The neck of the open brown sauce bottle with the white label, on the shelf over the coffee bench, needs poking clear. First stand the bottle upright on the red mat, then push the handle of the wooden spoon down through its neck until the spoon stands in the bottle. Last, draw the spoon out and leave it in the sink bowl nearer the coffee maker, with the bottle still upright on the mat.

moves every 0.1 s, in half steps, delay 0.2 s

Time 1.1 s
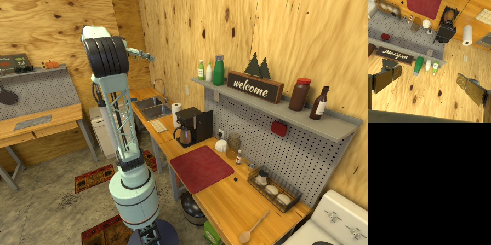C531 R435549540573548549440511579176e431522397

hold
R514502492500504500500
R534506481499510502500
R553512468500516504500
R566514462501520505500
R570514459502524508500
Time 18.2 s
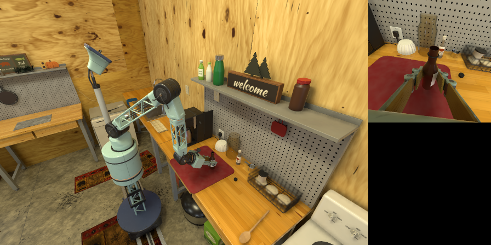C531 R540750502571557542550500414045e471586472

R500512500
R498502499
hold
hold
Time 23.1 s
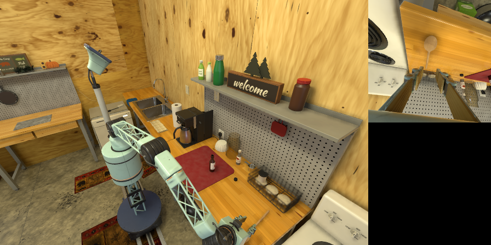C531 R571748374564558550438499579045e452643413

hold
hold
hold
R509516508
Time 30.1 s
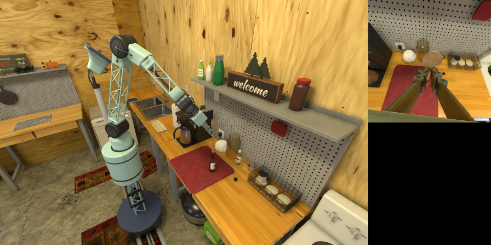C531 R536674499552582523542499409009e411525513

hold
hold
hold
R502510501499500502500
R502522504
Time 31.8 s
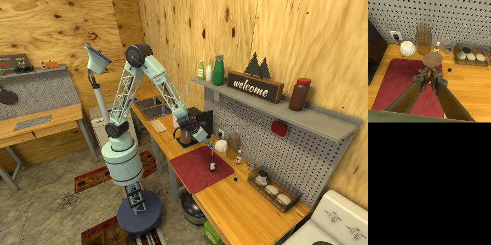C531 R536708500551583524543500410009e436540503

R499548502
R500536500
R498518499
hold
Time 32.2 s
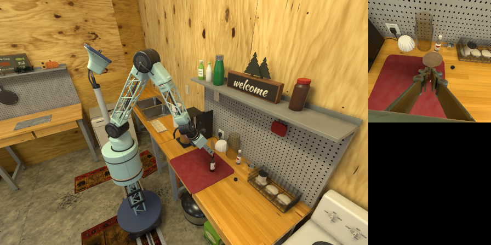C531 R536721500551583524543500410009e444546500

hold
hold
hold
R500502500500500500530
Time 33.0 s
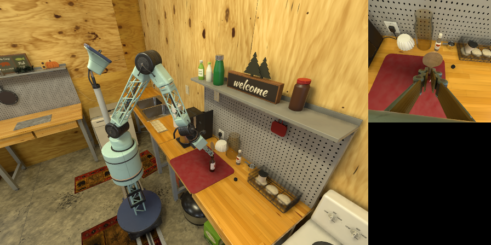C531 R536722500551583524542500409016e444546499

hold
hold
R502500501504500493500
R501502503509500484500
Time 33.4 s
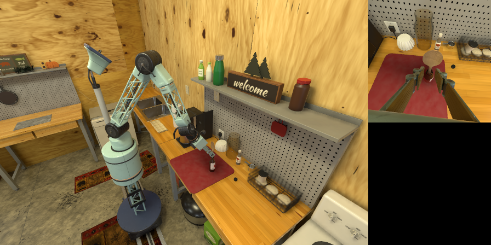C531 R536722500551583524542500409040e444546500

R500502500512500475500
R500500500516500468500
R499500497518500464500
R502502497518500464500
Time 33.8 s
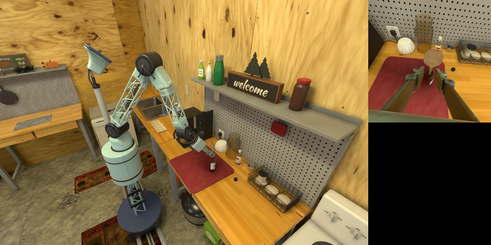C531 R536722500561574529542500409040e447550493

R501502498515500470500
R501502498512500475500
R500500500509498484500
R500502500505498491500
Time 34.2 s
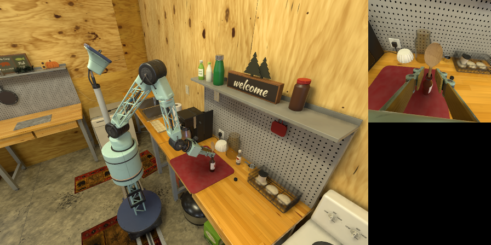C531 R536722500576556535542500409039e453560481

hold
hold
hold
hold
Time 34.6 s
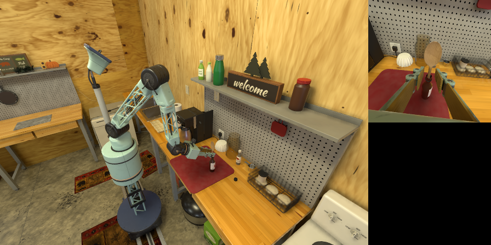C531 R536722500578550536542499409039e454563478

R500500500500500500460
hold
hold
hold
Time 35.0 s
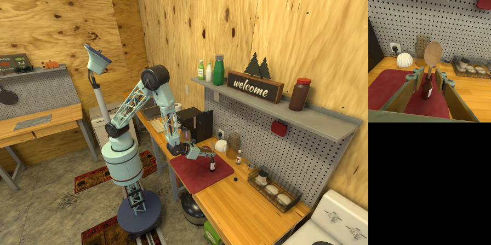C531 R536722500578550537542500409033e454563478

hold
hold
R500496500
R500476500
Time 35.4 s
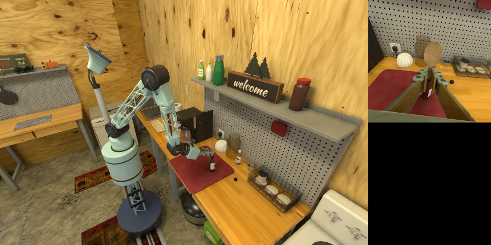C531 R536722500578550537542500409009e455563478

R498456499
R497440501500500500500
R500432500
R502420501
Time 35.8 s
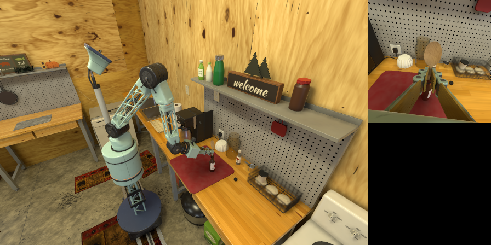C531 R536716500578550536542500409009e449556481

R500408500
R500400500
R500400500
R500400500
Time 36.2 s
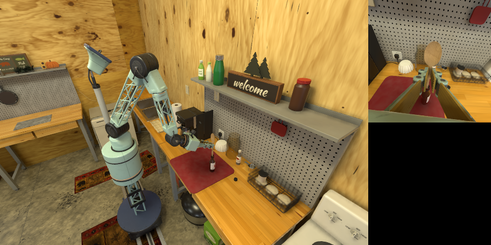C531 R536698500578550536542500409009e434542490

R500400500
R499400502
R497400505
R494400510
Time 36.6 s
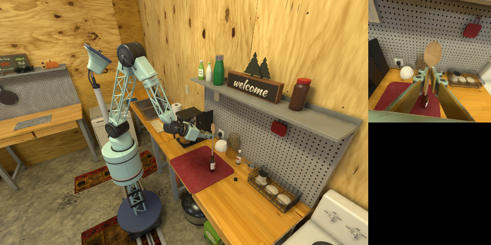C531 R536677500578551536542500409009e417530500

R490404517
R486406529
R481408537
R475414543
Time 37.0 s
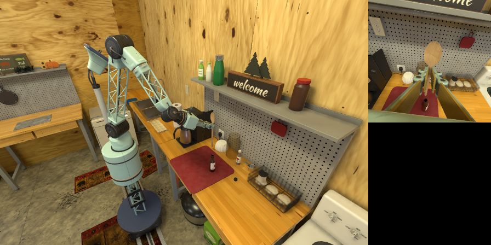C531 R534656503578551536542500409009e400522511

R472420549
R471422555
R469424554
R473438547
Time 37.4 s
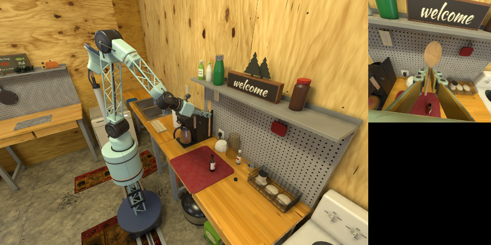C531 R529638512579551536541499409009e382516524

R481454533
R493476517
hold
hold
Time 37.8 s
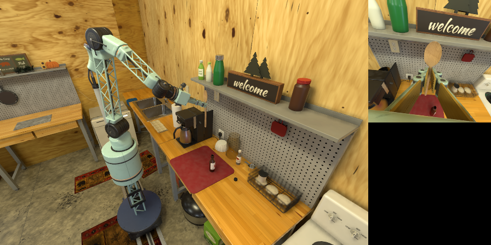C531 R524625521579551535542499409009e370513530

hold
R499500502
hold
hold
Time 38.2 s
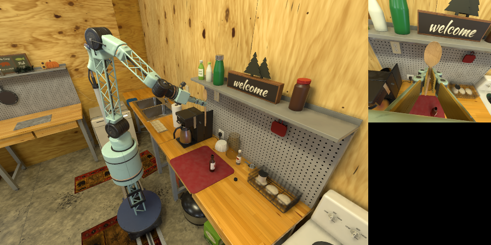C531 R524625521578550537542500409009e370514530

hold
hold
B501503503
B501509507
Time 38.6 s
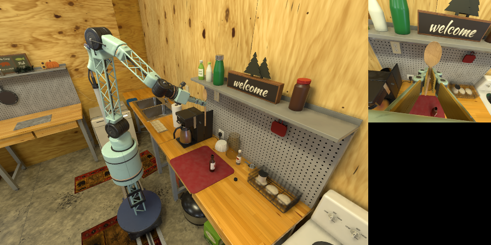C531 R524625522578550537542500409009e370514530

B500517513
B500525518
B501532524
B502538529
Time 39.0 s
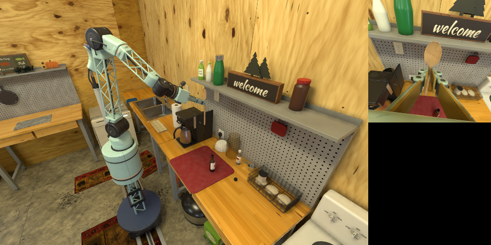C531 R522625530577550539545500411009e368514536

B503544533
B505549536
B506555540
B508560544
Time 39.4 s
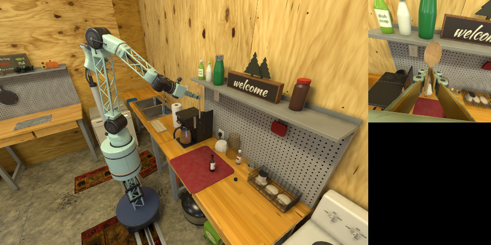C531 R514625561574550545552500415009e359514555

B512563547
B514566549
B516568550
B520569551
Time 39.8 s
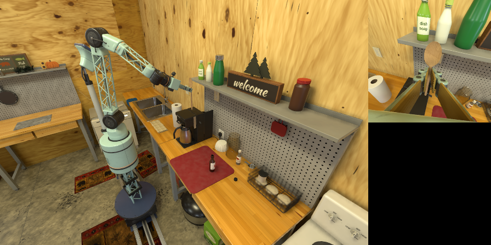C531 R499625609567550554563500422009e346514582

B524569552
B526568552
B527566551
B529564550
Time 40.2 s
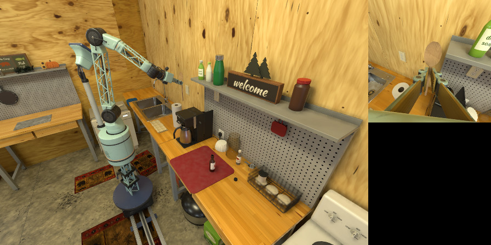C531 R477625662558551564574499433009e330514613

B531560548
B532555546
B531550543
B529545540
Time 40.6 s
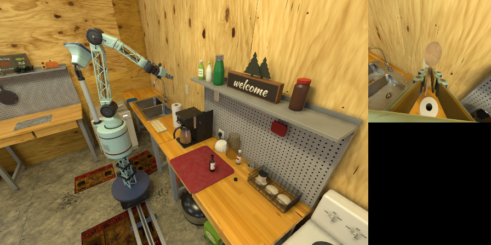C531 R452625712548550572583499444009e315513642

B528540536
B526534532
B523529527
B518523522
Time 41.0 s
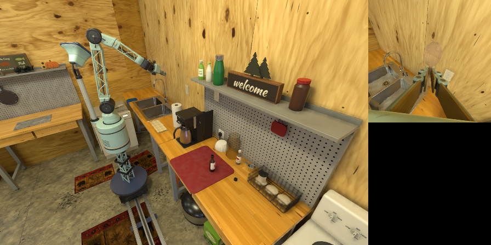C531 R431625750540550577589499454009e303513663

B514517517
B510511512
B506506506
hold
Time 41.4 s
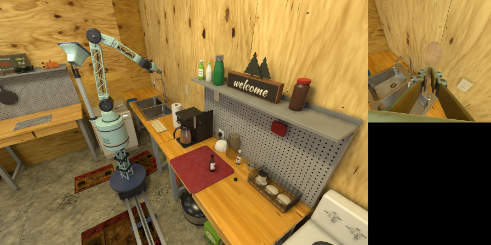C531 R419625769535550579592499460009e298513673

hold
hold
hold
hold
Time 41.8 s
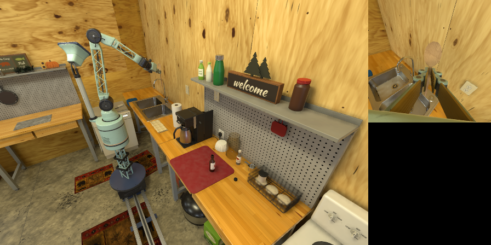C531 R418625770534550580592500461009e298514674

R491522508499498502500
R483546518494496503500
R474572529488492497500
R464586535479488492500
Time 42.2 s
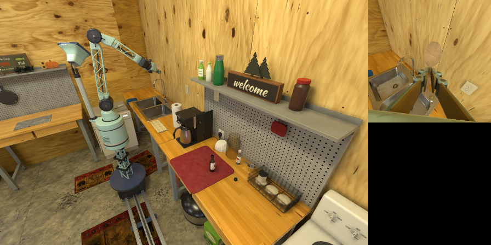C531 R416628772533551579592500462009e300514675

R464590535473486482500
R467586534466482476500
R466582531463480472500
R469578530463478472500
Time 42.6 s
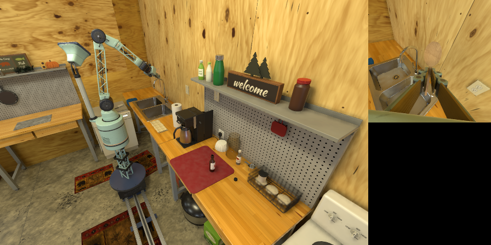C531 R410646779531560574595486472009e306515681

R469576530462476474500
R471574527464476475500
R471574527463476476500
R472572528463474476500
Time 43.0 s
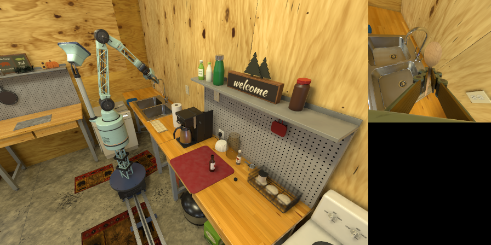C531 R403663786533572561592462495009e309517689

R472570528464474479500
R472570528464472479500
R474570524463472481500
R477570524463472481500
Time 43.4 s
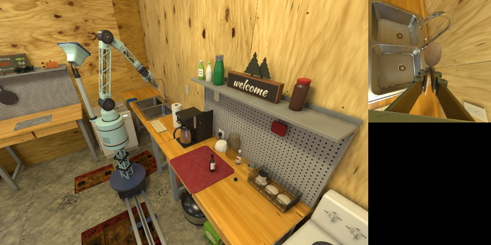C531 R398678792536581546583449524009e313520702

R476574521462472482500
R479568520462472485500
R482568520462474485500
R480574511460474486500
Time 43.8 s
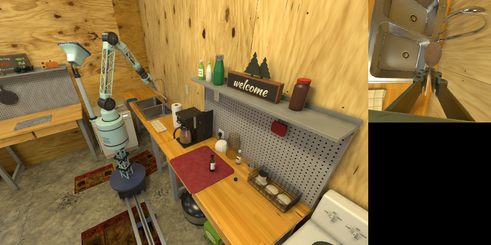C531 R393694797540587529567451556009e317525719

R486570517460472486500
R486570513459474488500
R487572511459474490500
R489580512459474490500
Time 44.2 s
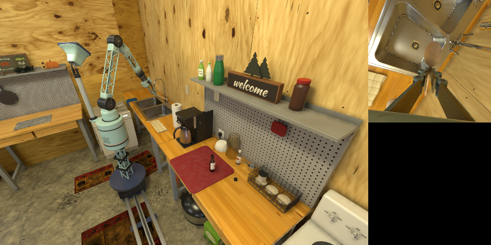C531 R390708800544589512548466580009e320535739

R490590510460476493500
R491600511464482495500
R494606506476488498500
R495604504488494500500
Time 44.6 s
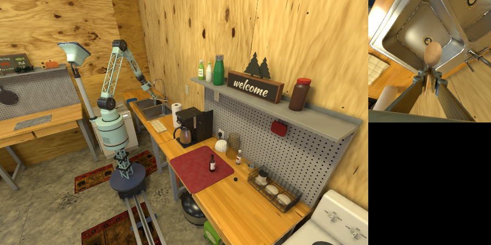C531 R387727802548588493531491595009e324550763

R497586501497498501500
R497564501
R498538499
R500518500502498501500
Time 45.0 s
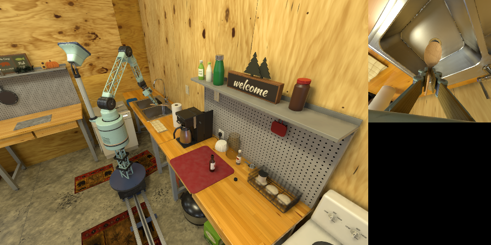C531 R387747803549586485528500596009e328565777

hold
hold
hold
R498524499
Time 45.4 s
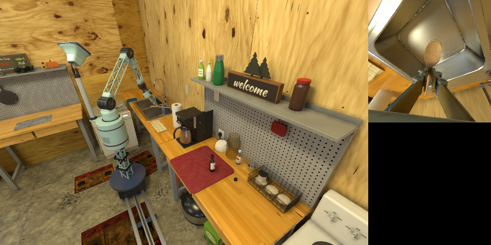C531 R387751803548586487527500596009e329566778

R498552499
R500580500
R496594500500500500500
R497604501
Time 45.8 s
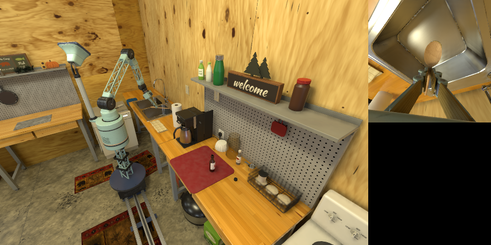C531 R386758803548587486527500596009e332574784

R498606499
R498604499
R499600502
R500594500
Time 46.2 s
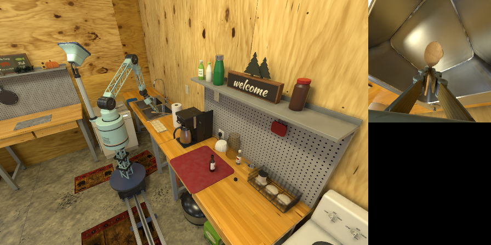C531 R386780803548586485528501596009e337594797

R500584500
R499568502
R499556502
R500544500
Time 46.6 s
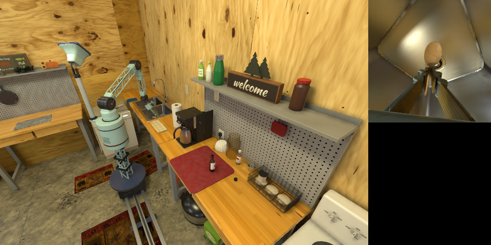C531 R386800803548586485528501596009e340611805

R500534500
R500518500
hold
hold
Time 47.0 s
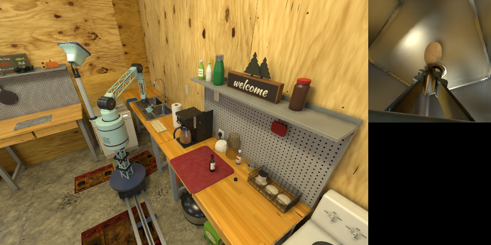C531 R386809803548586486528500596009e342618807

hold
hold
R500500500500500500530
hold
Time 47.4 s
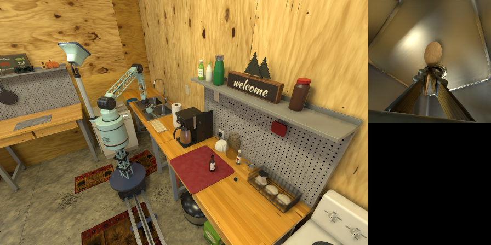C531 R386809803548587486527500596009e342618807

hold
hold
hold
hold
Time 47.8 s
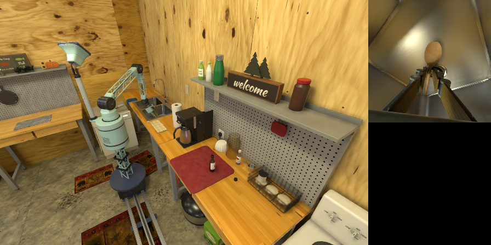C531 R386809803548587486527500596037e342618807

R500488500
R500464500
R500438500
R500422500
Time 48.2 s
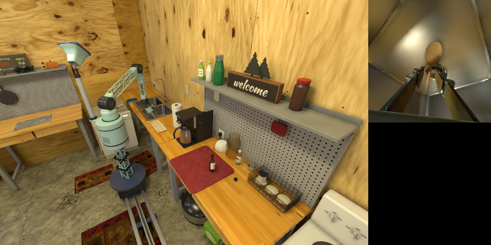C531 R386807803548587486527500596039e341615806

R500410500499500502540
R500402500497500501540
R498398496498502499540
R493398496498502499536
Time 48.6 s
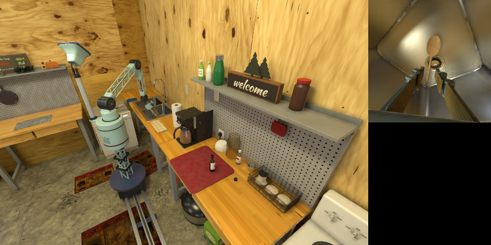C531 R386790803548587487527499596047e338597798

R490398494
R484400491
R477402487
R473402482
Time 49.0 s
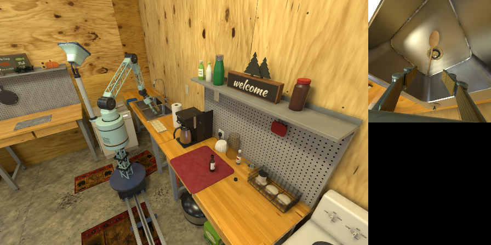C531 R384767802548587488527499596090e332577787

R470404480
R465406477
R467416481
R472434484
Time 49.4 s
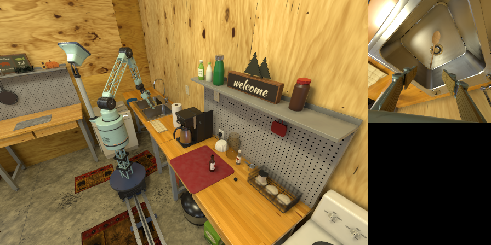C531 R378747799548587488527498596090e322559773

R484460491
R493482496
hold
hold
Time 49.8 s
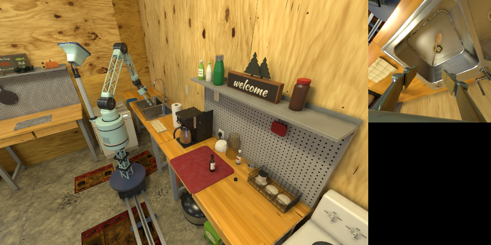C531 R373734796548587488527499596090e317551766

hold
hold
hold
hold
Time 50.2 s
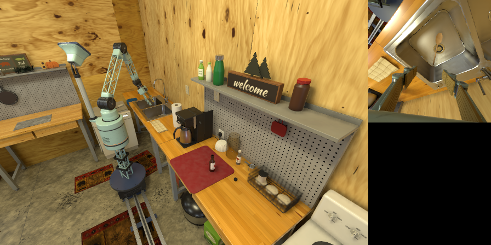C531 R373734796548587486527500596090e317551767

hold
hold
hold
hold
